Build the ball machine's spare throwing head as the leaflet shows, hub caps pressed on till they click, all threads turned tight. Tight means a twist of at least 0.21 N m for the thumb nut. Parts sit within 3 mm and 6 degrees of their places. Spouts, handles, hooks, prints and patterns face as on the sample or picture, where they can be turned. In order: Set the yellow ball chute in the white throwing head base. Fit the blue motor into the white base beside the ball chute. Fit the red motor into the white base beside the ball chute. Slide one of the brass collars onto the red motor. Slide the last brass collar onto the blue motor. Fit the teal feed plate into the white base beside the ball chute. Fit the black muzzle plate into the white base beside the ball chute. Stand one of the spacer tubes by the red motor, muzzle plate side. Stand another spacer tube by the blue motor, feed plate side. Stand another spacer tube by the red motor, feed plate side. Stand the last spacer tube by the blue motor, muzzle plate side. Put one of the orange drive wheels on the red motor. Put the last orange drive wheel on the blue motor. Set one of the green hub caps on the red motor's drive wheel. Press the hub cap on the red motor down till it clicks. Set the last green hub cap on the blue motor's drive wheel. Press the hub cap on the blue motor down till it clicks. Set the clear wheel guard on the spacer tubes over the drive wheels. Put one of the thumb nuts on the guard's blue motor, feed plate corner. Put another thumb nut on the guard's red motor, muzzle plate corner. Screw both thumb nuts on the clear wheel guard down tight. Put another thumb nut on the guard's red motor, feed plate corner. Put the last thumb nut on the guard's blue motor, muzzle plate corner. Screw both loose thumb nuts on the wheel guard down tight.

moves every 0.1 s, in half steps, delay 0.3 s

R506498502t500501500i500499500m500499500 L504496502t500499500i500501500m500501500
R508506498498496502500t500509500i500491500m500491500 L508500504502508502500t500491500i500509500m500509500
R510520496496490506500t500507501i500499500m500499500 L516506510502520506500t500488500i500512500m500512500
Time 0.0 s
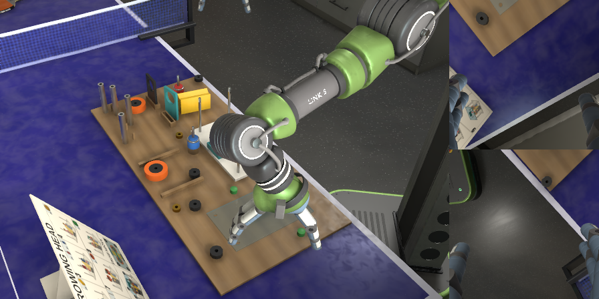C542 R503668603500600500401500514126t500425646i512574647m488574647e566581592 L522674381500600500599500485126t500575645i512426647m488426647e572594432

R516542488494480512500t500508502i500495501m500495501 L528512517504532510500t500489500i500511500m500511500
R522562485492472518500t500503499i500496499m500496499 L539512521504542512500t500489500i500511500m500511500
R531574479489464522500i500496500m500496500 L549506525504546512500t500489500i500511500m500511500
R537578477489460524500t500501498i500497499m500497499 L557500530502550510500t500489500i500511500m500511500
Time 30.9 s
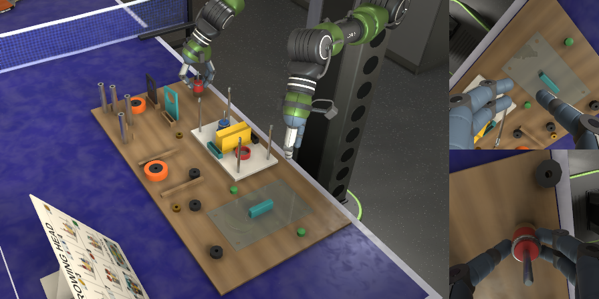C542 R482716567500600500592500540025t500479645i512521646m488522646e550630636 L540684454500600500468500405027t500523645i512479647m488478647e603633534

hold
hold
L500500500
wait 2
L500500500t500502501i500497501m500498501
Lt500515504i500485504m500485504
Lt500530504i500469504m500469504
Lt500540501i500456500m500456500
Lt500536497i500466497m500466497
Lt500522496i500477495m500477495
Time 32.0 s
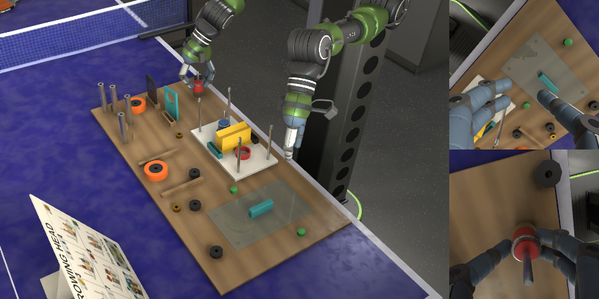C542 R482716567500600500592500540025t500479645i512521646m488522646e550630636 L539684454500600500469500405036t500527647i512474648m488474648e603634534

Lt500512497
Lt500505498
hold
R500490500
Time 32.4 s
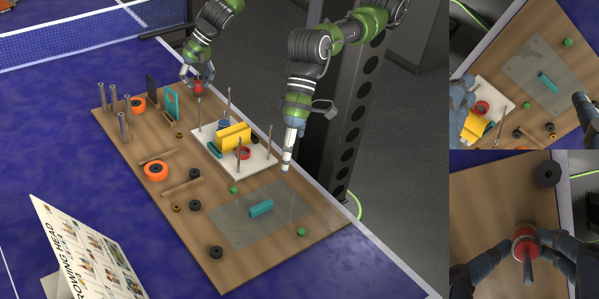C542 R482716567500600500592500540025t500479645i512521646m488522646e550630636 L539684454500600500469500405122t500570647i512432648m488431648e603634534

R500476500 Li500499500
R504448495
R509416487
R516390469
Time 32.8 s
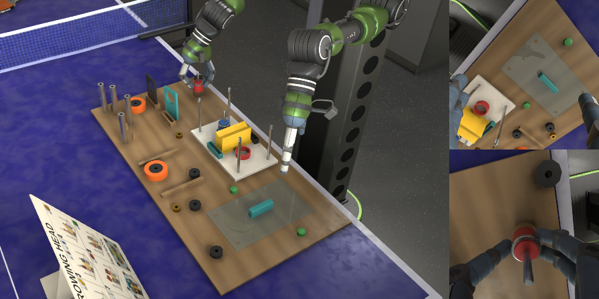C542 R482715567500600500592500540025t500479645i512521646m488522646e550630636 L539684454500600500469500405126t500575645i512427647m488426647e603634534

R524378447
R533382423
R542396404
R549414390501500498500
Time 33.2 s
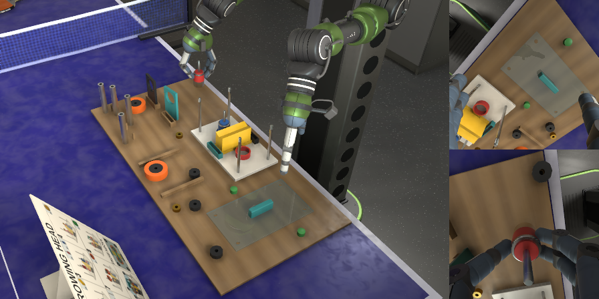C542 R483703564500600500592500540025t500479645i512521646m488522646e550629638 L539684454500600500469500405126t500575645i512426647m488426647e603634534

R554430378
R557444370
R561454366
R564466363
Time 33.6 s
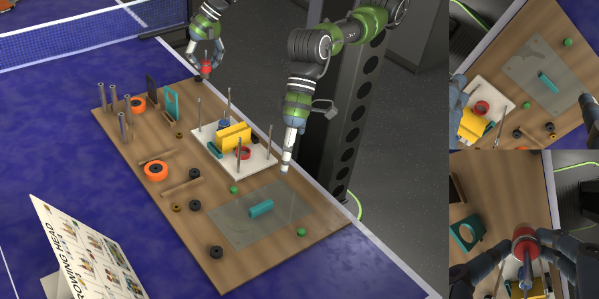C542 R489687549500600500592500540025t500479645i512521646m488522646e540632637 L539684454500600500469500405126t500575645i512426647m488426647e603634534

R562474361501500498500
R562486361
R562498361t500511497i500489496m500489497
R561518366500500497500
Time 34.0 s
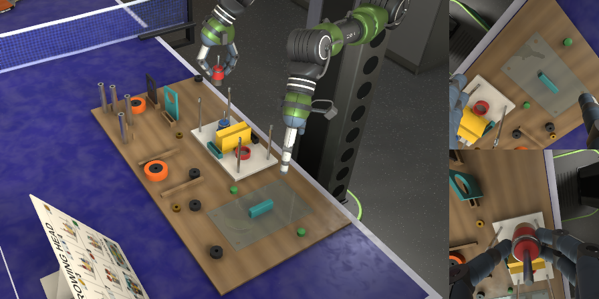C542 R499680528500600501592500540025t500479645i512521646m488522646e529637622 L539684454500600500469500405126t500575645i512426647m488426647e603634534

R558540373
R550568388
R539596410
R529612438i500491497m500491497
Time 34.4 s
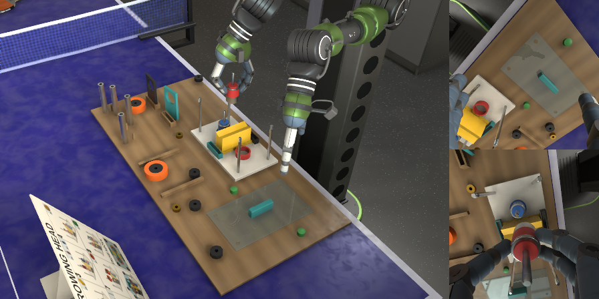C542 R508681507501600502592499540025t500478645i512521646m488521646e527637601 L539684454500600500469500405126t500575645i512426647m488426647e603634534

R518614466
R509598487
R503574497
R500548503
